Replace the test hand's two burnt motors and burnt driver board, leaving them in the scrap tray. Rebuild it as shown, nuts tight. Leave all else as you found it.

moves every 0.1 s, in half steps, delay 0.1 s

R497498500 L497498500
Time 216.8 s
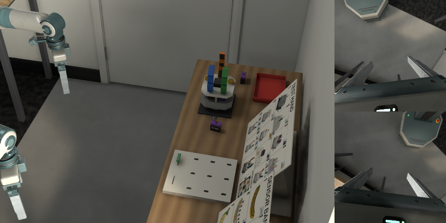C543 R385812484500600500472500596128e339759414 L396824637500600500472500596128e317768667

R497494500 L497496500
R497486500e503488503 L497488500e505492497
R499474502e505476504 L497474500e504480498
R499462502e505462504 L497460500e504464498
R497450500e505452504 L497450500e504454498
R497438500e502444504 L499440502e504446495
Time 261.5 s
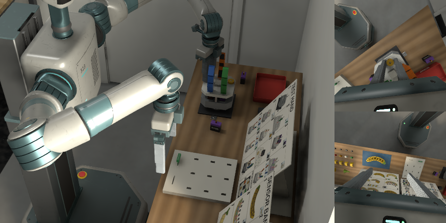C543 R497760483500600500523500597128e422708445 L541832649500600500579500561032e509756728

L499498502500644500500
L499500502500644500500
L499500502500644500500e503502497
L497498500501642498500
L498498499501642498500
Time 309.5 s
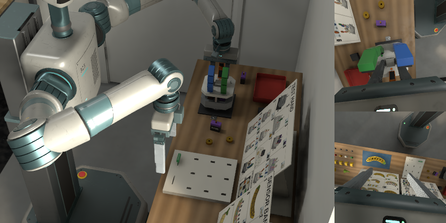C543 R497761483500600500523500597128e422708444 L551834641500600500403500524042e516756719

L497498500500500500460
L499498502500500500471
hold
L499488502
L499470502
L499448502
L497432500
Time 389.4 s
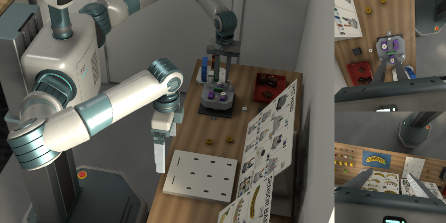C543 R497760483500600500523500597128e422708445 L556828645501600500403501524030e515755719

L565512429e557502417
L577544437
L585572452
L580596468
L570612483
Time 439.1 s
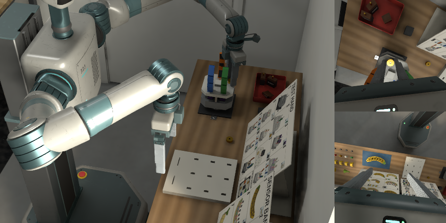C543 R497761483500600500523500597128e422708445 L564833644500600500549500413032e519759715

L497498500500356500500
L497498500500356500500
Re503500503 L497498500500356500500e504498495
L499498502500358500500
L499498502500358500500
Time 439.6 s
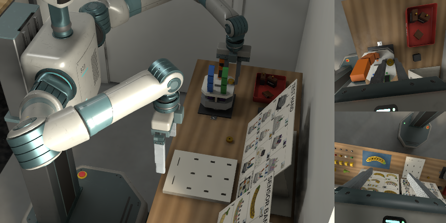C543 R497761483500600500523500597128e422708445 L564833644500600500600500498032e519758716

L499498502500356500500e501500498
Re508506499 L499498502500356500500
L497498500500356500500e501498498
L498498499500358500500
Re504500501 L498498499500358500500e503496497
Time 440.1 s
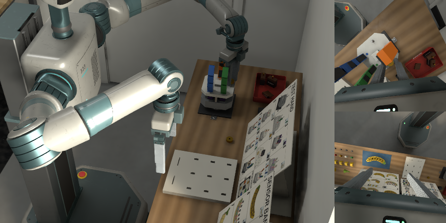C543 R497761483500600500523500597128e422708445 L564833644500600500553500585032e519758715

L499498502500358500500
L499498502498356499500
L499498502498356499500e500500500
L497500500500356500500
L497498500500356500500e503496497
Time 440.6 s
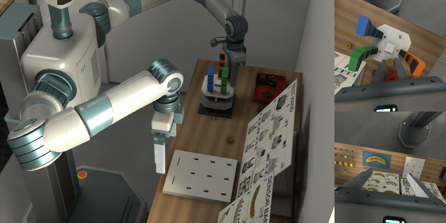C543 R497761483500600500523500597128e422708445 L564833644500600500453500588032e519758716

Re506502502 L497498500500358500500
L499498502498358499500e500498500
L497500500498368499500
L500496500498406499500
L497498500500450500500
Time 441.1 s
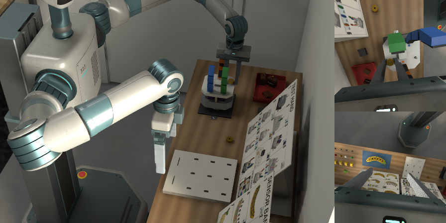C543 R497760483500600500523500597128e422708445 L564833644500600500400500508032e519757716

hold
hold
hold
L499498502500500500500
L499498502500500500468
hold
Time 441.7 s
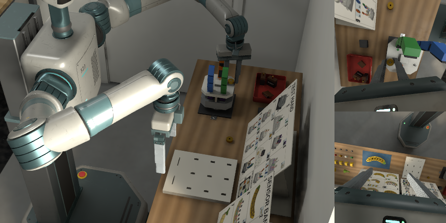C543 R497761483500600500523500597128e422708445 L564833644500600500400500494032e519758715

L500498500500524500500
L500498500500570500500e501500498
L500498500500610500500
L500498500500632500500e501500498
L499498502500640500500
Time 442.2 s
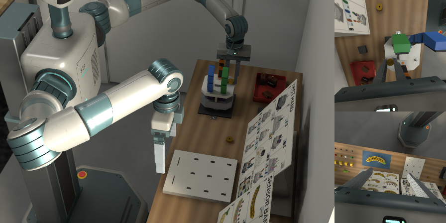C543 R497760483500600500523500597128e422708445 L564833644500600500406500535024e519758715

L499498502500642500500e501498496
L499498502500644500500
L497498500500644500500
L497498500500644500500e503500497
L497498500500642500500
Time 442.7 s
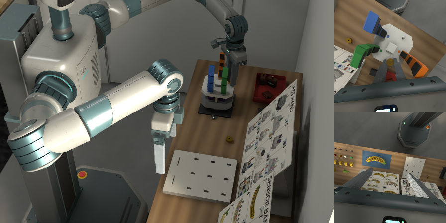C543 R497761483500600500523500597128e422709445 L564833644500600500482500598024e519758716

L499498502500642500500
L499498502500642500500e501500498
L499498502500644500500
L499498502500644500500
L499498502500644500500
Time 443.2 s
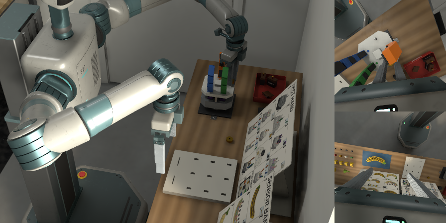C543 R497761483500600500523500597128e422708445 L564833643500600500575500566024e519758715

L499498502500644500500e501502498
L499498502501644498500
L499498502501644498500
Re506500502 L499498502501642498500e503498497
L499498502500642500500
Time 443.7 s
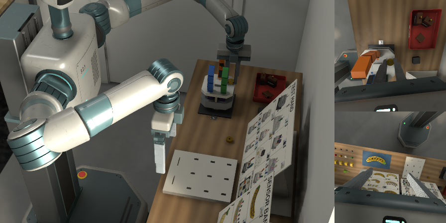C543 R497761483500600500523500597128e422708445 L564833643500600500595500468024e519759715

L500498503500644500500
L500498503500644500500e501502498
L500498503500644500500
L500498503500642500500e501500498
L500498503500618500500
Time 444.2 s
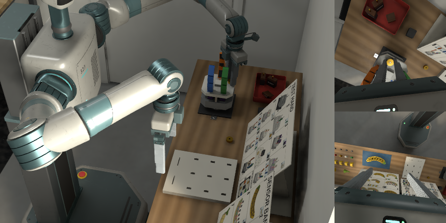C543 R497761483500600500523500597128e422708445 L564833643499600500521500402024e519759715

L500498500498576499500
L500498500498544499500
L500498500498534499500
L499498502501532498500
hold
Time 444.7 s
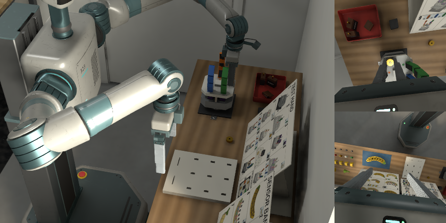C543 R497761483500600500523500597128e422708445 L564833644500600500473500404024e519759716

hold
hold
hold
L499498502500504500510
hold
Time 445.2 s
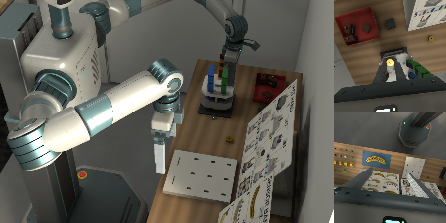C543 R497761483500600500523500597128e422708445 L564833644500600500467500406030e519759715

hold
hold
L498496499
L498484499
L502470494498494499500
L517466480498476499500e515480476
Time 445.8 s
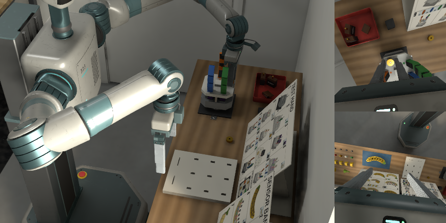C543 R497761483500600500523500597128e422708445 L564832644500600500466500406034e519758715

L535468462500454500500
L553478435500428500500
L564484412500408500500
L561492397500398500500
L546498390501396498500e552496386
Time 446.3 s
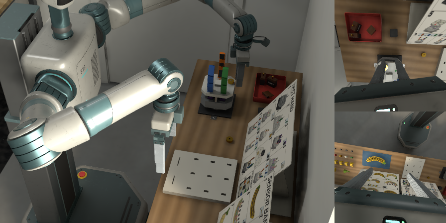C543 R497761483500600500523500597128e422708445 L574827632499600500509500400034e527756701

L518502392501400498500e541496399
L489504399500406497500e530494418
L457508409500404497500e520498439
L429514416498400499500e513500456
L407520427498396499500
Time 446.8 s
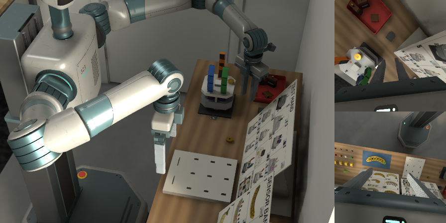C543 R497761483500600500523500597128e422709445 L574828611500600500573500431034e534754685

L395526438498394499500
L389534445500394500500
L388540447499396502500
L393552446499398502500e511526459
L403564444499404502500e513534451
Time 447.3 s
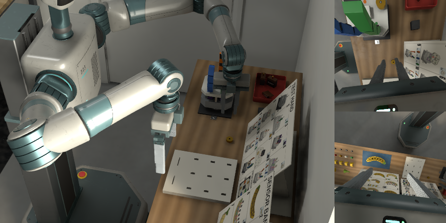C543 R497761483500600500523500597128e422709445 L553835597501600500600499500034e536757679

L420576446499416502500e511544449
L439586448499432502500e510554448
L460584464499452502500
L478570476499472502500
L492544491
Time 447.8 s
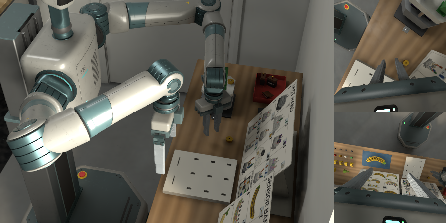C543 R497761483500600500523500597128e422709445 L539851586500600501587500550034e538767669

L497524497
hold
hold
hold
hold
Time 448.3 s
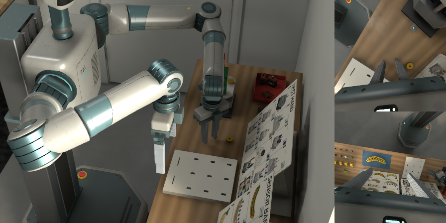C543 R497761483500600500523500597128e422709445 L539856585500600500585500553034e537769668

L516492506
L538488508
L569488511
L592496512
L592506512
L575516511e501508490
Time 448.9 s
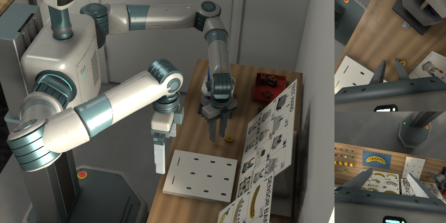C543 R497761483500600500523500597128e422709445 L550855587499600500585501553034e537769669

L546526508e501510490
L523532507
L507526504
hold
hold
